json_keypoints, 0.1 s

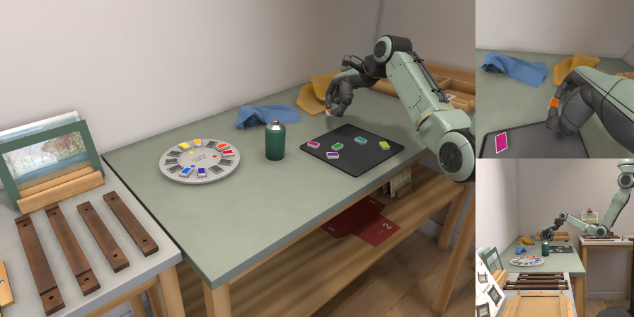R 613 -327 60, 23 27 -93, 71 -70 -3, 12, tips 22 34 129, 23 77 131, 8 53 82, -13 50 73. Base. Camera 162 601 530, 57 -63 -53, -76 -65 -5
{"arm": {"points": [585.0, -360.0, 172.2, 601.0, -315.9, 60.6, 624.2, -338.5, 59.7], "thumb": [22.1, 33.8, 128.8], "index": [23.3, 77.4, 130.6], "middle": [8.1, 53.1, 81.6], "ring": [-13.2, 49.6, 72.5]}, "base": [0.0, 0.0, 0.000]}

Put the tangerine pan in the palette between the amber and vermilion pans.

{"arm": {"points": [625.7, -328.1, 182.5, 646.3, -286.5, 70.9, 665.5, -308.1, 70.1], "thumb": [22.0, 35.3, 127.6], "index": [23.5, 74.4, 129.3], "middle": [8.1, 53.2, 81.7], "ring": [-13.2, 49.6, 72.4]}}
